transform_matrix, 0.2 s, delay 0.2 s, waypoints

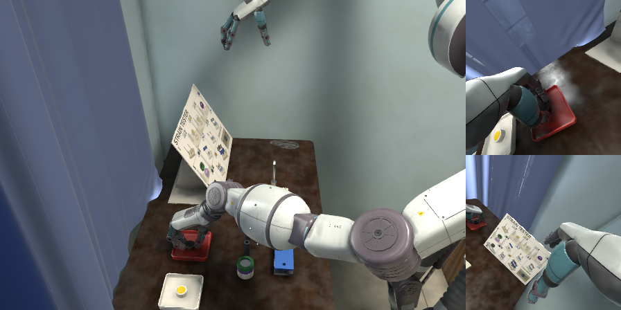R 529 -626 469, 0 0 -100, 100 0 0, 119, tips 21 -14 152, 30 130 154, 6 130 155. L 800 -150 28, 2 -1 -100, -97 25 -2, 23, tips 21 -36 153, 33 -80 154, 9 -79 154. Base. Camera 786 710 976, -12 -80 -59, -99 16 -2
right matrix: -0.001 1.000 0.003 0.529 1.000 0.001 -0.002 -0.626 -0.002 0.003 -1.000 0.469; gripper: 0.119; thumb: 0.021 -0.014 0.152; index: 0.030 0.130 0.154; middle: 0.006 0.130 0.155
left matrix: -0.248 -0.969 0.016 0.800 -0.969 0.248 -0.011 -0.150 0.007 -0.018 -1.000 0.028; gripper: 0.023; thumb: 0.021 -0.036 0.153; index: 0.033 -0.080 0.154; middle: 0.009 -0.079 0.154
base: 0.000 0.000 0.000

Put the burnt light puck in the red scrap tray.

right matrix: 0.000 1.000 0.000 0.529 1.000 0.000 0.000 -0.626 0.000 0.000 -1.000 0.470
left matrix: -0.249 -0.968 0.014 0.800 -0.969 0.249 -0.005 -0.150 0.002 -0.014 -1.000 0.028; gripper: 0.033; thumb: 0.021 -0.029 0.153; index: 0.034 -0.086 0.154; middle: 0.009 -0.086 0.154
